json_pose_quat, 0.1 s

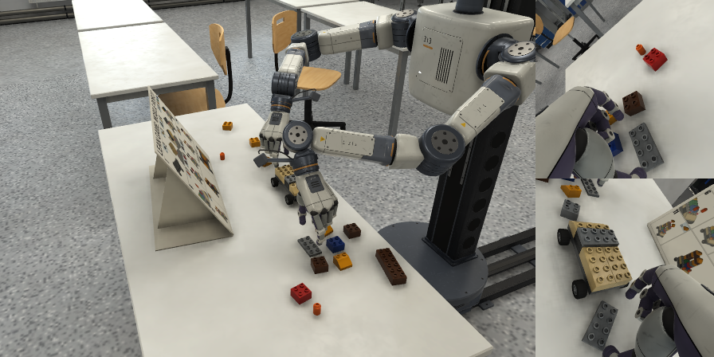R 591 -84 809, -5 6 -100, 73 69 0, 44, tips 15 6 120, 15 87 121, 6 43 74, -10 40 66, -22 39 59. L 674 261 809, 0 0 -100, 1 -100 0, 44, tips 15 -6 121, 15 -87 121, 6 -44 74, -10 -40 66, -21 -39 59. Base. Camera 1066 959 1455, -32 -78 -53, -92 39 -2
{"right": {"position": [0.591, -0.084, 0.809], "rotation": [0.036, -0.394, -0.918, -0.018], "gripper": 0.044, "thumb": [0.015, 0.006, 0.120], "index": [0.015, 0.087, 0.121], "middle": [0.006, 0.043, 0.074], "ring": [-0.010, 0.040, 0.066], "little": [-0.022, 0.039, 0.059]}, "left": {"position": [0.674, 0.261, 0.809], "rotation": [0.000, 1.000, 0.006, 0.001], "gripper": 0.044, "thumb": [0.015, -0.006, 0.121], "index": [0.015, -0.087, 0.121], "middle": [0.006, -0.044, 0.074], "ring": [-0.010, -0.040, 0.066], "little": [-0.021, -0.039, 0.059]}, "base": [0.000, 0.000, 0.000]}

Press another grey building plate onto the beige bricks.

{"right": {"position": [0.591, -0.084, 0.778], "rotation": [0.035, -0.397, -0.917, -0.019], "little": [-0.021, 0.039, 0.059]}}
